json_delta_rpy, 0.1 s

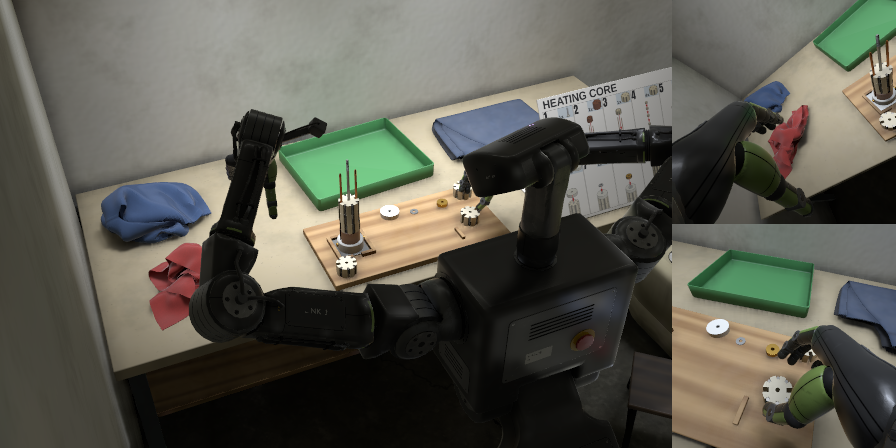R 495 -169 86, 2 51 -86, 100 -5 0, 59, tips 15 10 124, 24 83 125, 6 84 125, -10 40 66, -21 39 59. L 377 353 328, 0 0 -100, -100 0 0, 96, tips 15 12 123, 21 -106 124, 4 -106 125, -13 -107 122, -28 -104 102. Base. Camera -787 631 1180, 74 -27 -62, -37 -93 -4

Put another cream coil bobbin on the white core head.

{"right": {"position": {"x": -0.1, "y": -0.1, "z": -0.6}}, "left": {"position": {"x": 0.3, "y": 0.2, "z": -0.2}}}
